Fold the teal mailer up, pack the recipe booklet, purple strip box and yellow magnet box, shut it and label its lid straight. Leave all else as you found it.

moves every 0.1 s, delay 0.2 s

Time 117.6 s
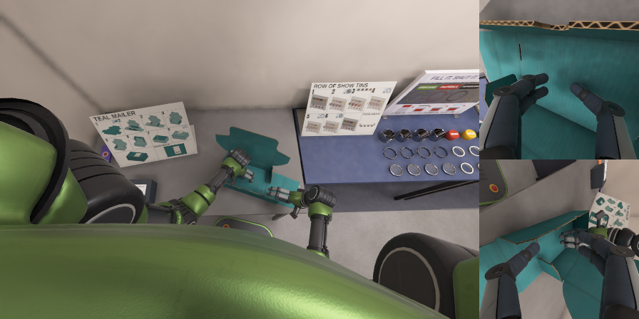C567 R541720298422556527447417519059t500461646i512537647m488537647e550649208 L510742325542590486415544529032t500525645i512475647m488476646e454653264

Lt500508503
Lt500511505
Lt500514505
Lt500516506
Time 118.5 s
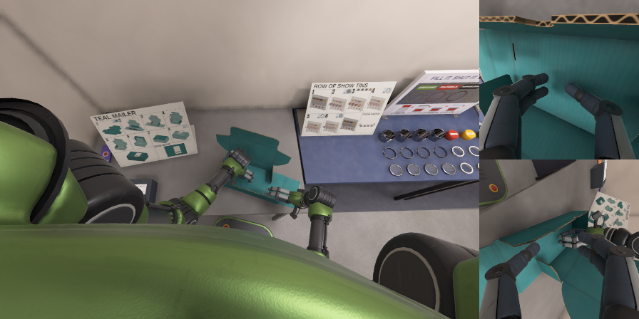C567 R541720298422556529447417519059t500461646i512537647m488537647e550648208 L510744326541590487414543529025t500518643i512475647m488476646e455653265

R491521480500511500500 Lt500525506
R496532491 Lt500526506
R503536504 Lt500526505
R509533513 Lt500527505
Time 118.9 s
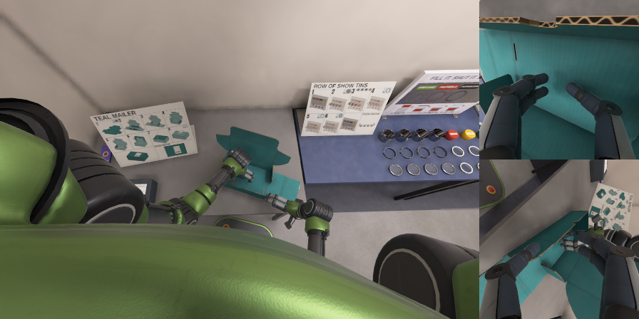C567 R538721290427556538450417526059t500461646i512537647m488537647e548644197 L510743327541590487414543529027t500520644i512475647m488476646e455653266

R513522524
R514512533 Lt500528504
R507505540 Lt500529504
R499502541
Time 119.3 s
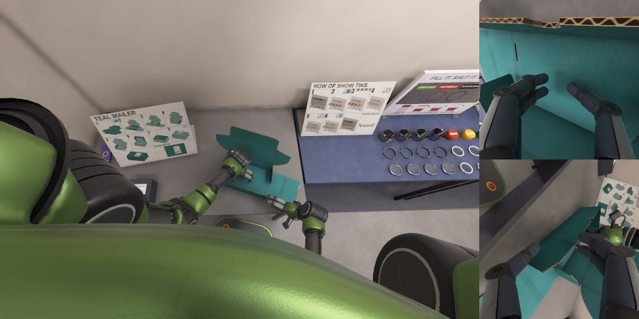C567 R540732293427556540451417527059t500461646i512537647m488537647e549647203 L510743326541590487414543529028t500521645i512475647m488476646e454653265

R487499539t500500499 Lt500530504
R478497535 Lt500531503
R468495527
R463494518 Lt500532503
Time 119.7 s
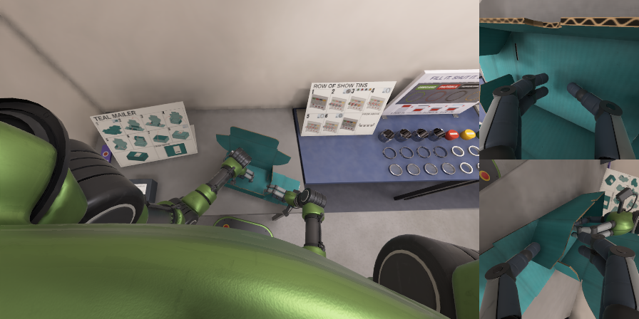C567 R540733307427556540451417527059t500461646i512537647m488537647e553650214 L510743327541590487414543529028t500521645i512475647m488476646e454653266

R461493507 Lt500532503
R464494499t500502500 Lt500532503
R475496496500500501500 Lt500533503
Rt500503500
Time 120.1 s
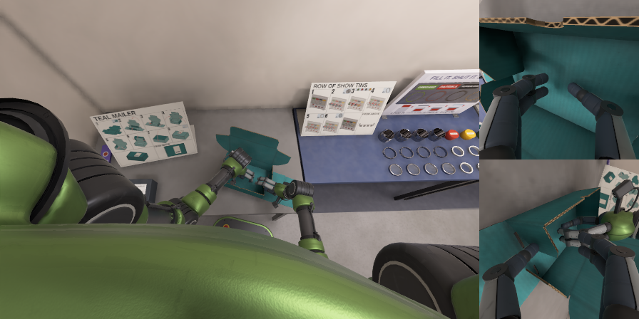C567 R528731314428556540450417527060t500460645i512537647m488537647e558651218 L510743326541590487414543529029t500522644i512475647m488476646e454653265

hold
Lt500534502
hold
hold
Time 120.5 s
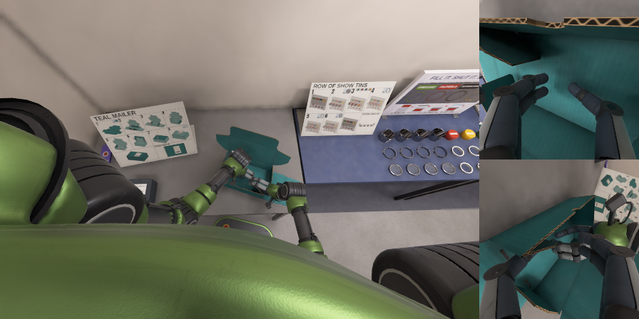C567 R522730312427556540451417527059t500461645i512537647m488537647e560651216 L510743326541590487414543529029t500522644i512475647m488476646e454653266

hold
R499500502
R499501504t500501501
hold
R499501504 Lt500534502
hold
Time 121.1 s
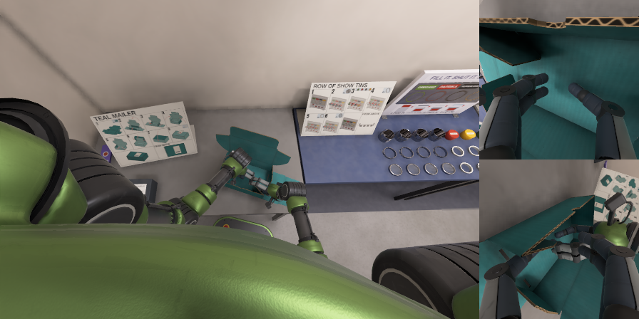C567 R522730313427556540451417527058t500462646i512537647m488537647e560651217 L510743326541590487414543529030t500523644i512475647m488476646e454653266

hold
Lt500534503
Rt500502499i500499500m500499500
R508501503t500503499i500498500m500498500 Lt500533503
R520501505t500501499i500499499
R528501505i500499500m500499500
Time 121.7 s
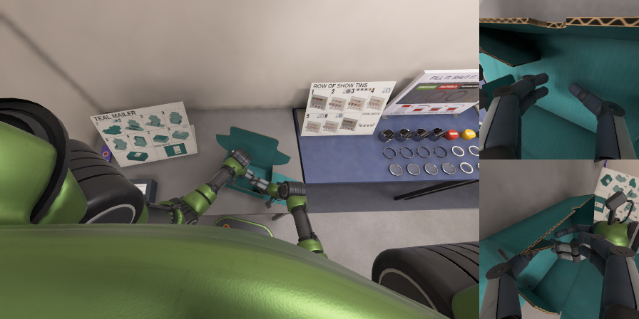C567 R521730313427556540451417527058t500462646i512537647m488537647e560651217 L510743326541590487414543529031t500523644i512475647m488476646e454653266

R529500502t500499500
R528501496
R529501491
R534501488500499499500
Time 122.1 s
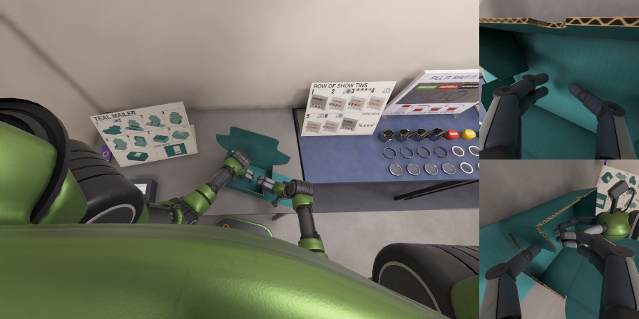C567 R530730314427555540451417527055t500464645i512536647m488536647e557651218 L510743326541590487414543529030t500523644i512475647m488476646e454653266

R542502488499498498500
R549503490499496497500
R553504494498494496500 Lt500532503
R555505497498492495500
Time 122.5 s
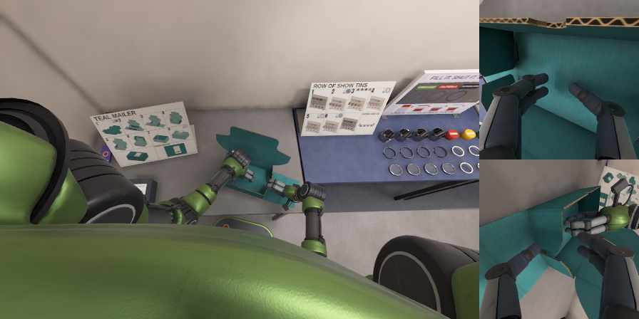C567 R542731310427556539450417526056t500463645i512536647m488536647e553651217 L510743326541590487414543529031t500523644i512475647m488476646e454653266

R556505498497492495500
R553506499497492495500
R549508499497493495500
R535514500498494496500
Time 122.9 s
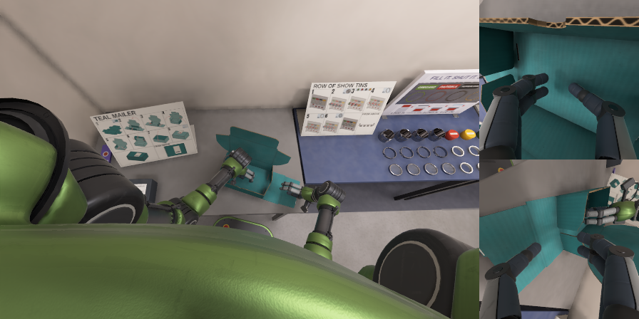C567 R561732308427560532445420523056t500463645i512536647m488536647e552652225 L510743326541590487414543529030t500523644i512475647m488476646e454653266

R518521501
R503520503
R494513504
R491505505
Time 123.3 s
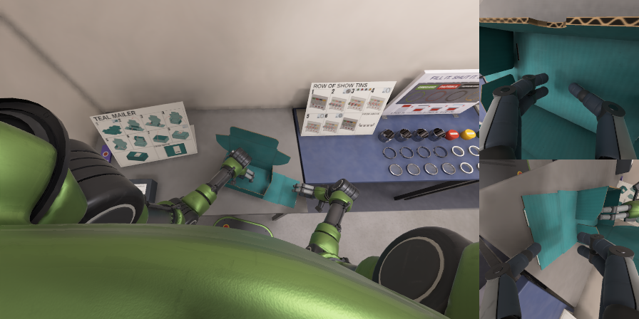C567 R575737307427563526440422520056t500463645i512536647m488536647e557653234 L510743326541590487414543529030t500523644i512475647m488476646e454653266

R489502505
R491501504 Lt500531503
R493501503
R493497503
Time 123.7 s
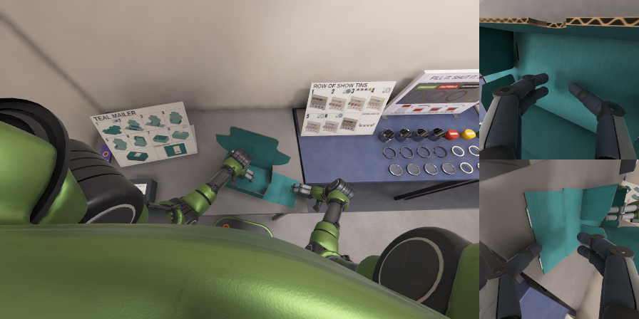C567 R573740308427564525439423520055t500464645i512536647m488536647e558653235 L510743326541590487414543529031t500523644i512475647m488476646e454653266

R493490503t500500501
R491483503500500501500
R490477504t500504501
R485474506t500507501
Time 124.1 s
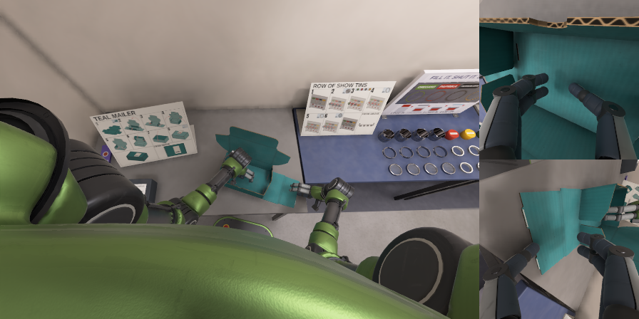C567 R572738308428565525439424521060t500459645i512536647m488536647e557653233 L510743326541590487414543529031t500523644i512475647m488476646e454653266

R479472508t500510500
R473474510t500512500
R467478511t500514499 Lt500529503
R479488507t500515499 Lt500528504
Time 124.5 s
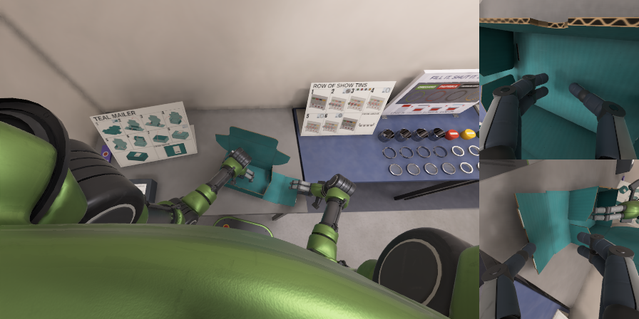C567 R569729309429566525438425521064t500455646i512536647m488536647e554653230 L510743327540591487414542529031t500524644i512475647m488476646e454653266

R501500499t500511499 Lt500527504
R522513492t500504500 Lt500526504
R532524490t500497501
R529534491t500493501
